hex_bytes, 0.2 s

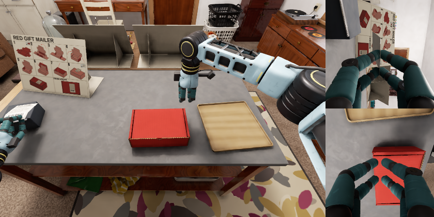R 94 428 435, 0 100 0, 2 0 -100, 4, tips 19 -10 131, 19 11 131, -19 10 131, -19 -10 131. L -543 435 326, -24 4 97, -1 -100 4, 0, tips 19 5 129, 19 -4 131, -19 -5 130, -19 4 130. Base. Head 0 49. Camera 1373, 0 75 66, 100 0 0

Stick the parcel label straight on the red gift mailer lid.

800800800800800800F608008008008008008008008008008008008005B07F47748477CE812FFF800800800800800800800800800800800800800800800800800
